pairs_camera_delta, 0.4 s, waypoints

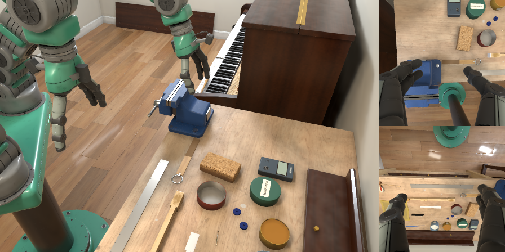R -227 -12 616, 0 77 64, 25 -62 74, 126, tips 0 -75 146, 12 74 147, -12 74 147. L 25 -133 879, 29 83 48, -39 56 -73, 77, tips 0 50 146, 12 -44 147, -12 -44 147. Camera 682, 0 -77 -64

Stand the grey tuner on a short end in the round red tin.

R: position x=+0 y=+0 z=+0 rotation rx=+0.1 ry=+0.0 rz=+0.0 | L: position x=+119 y=+98 z=-25 rotation rx=-6.1 ry=+16.1 rz=-10.0 grip=+1 thumb thumb_x=+0 thumb_y=-1 thumb_z=-1 index index_x=+0 index_y=-3 index_z=+0 middle middle_x=+0 middle_y=-3 middle_z=+0
